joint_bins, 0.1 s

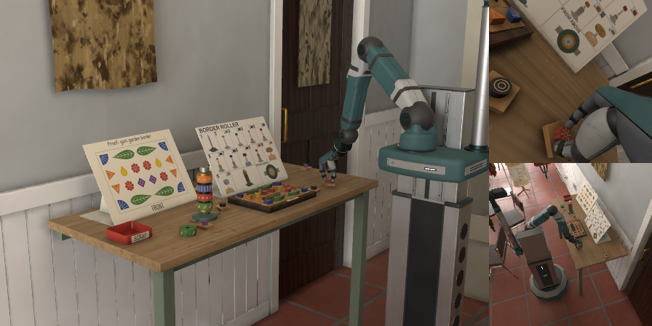R joints 110 43 125 -26 -16, -99 -459 34, -16 2 -99, -13 -99 0, 12, tips 15 27 124, 16 64 126, 6 43 71. Torso joints 736. Base. Camera 1977 936 674, -72 -65 -23, -67 74 0

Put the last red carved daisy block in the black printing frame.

124 121 129 134 127 0 128 128 128 128 128 128 128 128 126 128 128 128 128
